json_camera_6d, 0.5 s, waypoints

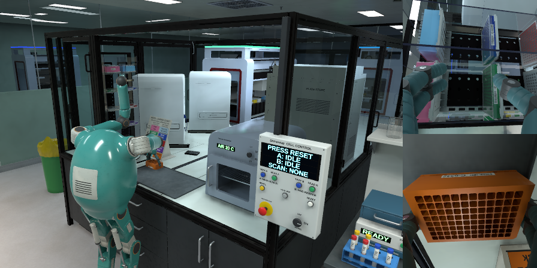R -396 241 2493, 10 91 40, -76 -19 62, 121, tips 0 -69 146, 12 68 147, -12 69 147. L -608 -409 2302, -21 -16 96, 5 98 17, 59, tips 0 39 145, 12 -37 147, -12 -38 146. Base. Camera 938, 1 -96 -26
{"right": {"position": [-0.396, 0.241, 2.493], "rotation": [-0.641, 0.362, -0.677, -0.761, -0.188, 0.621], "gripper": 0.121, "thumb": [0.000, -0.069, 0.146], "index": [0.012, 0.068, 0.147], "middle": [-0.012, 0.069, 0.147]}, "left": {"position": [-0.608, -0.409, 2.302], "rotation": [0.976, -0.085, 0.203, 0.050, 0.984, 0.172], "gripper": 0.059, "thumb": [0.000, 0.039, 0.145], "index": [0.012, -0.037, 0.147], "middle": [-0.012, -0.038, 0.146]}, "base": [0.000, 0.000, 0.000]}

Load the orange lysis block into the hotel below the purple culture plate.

{"right": {"position": [-0.402, 0.174, 2.448], "rotation": [-0.642, 0.362, -0.676, -0.761, -0.189, 0.621], "gripper": 0.106, "thumb": [0.000, -0.047, 0.150], "index": [0.012, 0.051, 0.150], "middle": [-0.012, 0.051, 0.150]}, "left": {"position": [-0.600, -0.290, 2.332], "rotation": [0.998, -0.042, 0.052, 0.033, 0.987, 0.157], "gripper": 0.060, "thumb": [0.000, 0.039, 0.145], "index": [0.012, -0.038, 0.147], "middle": [-0.012, -0.038, 0.146]}, "base": [0.000, 0.000, 0.000]}
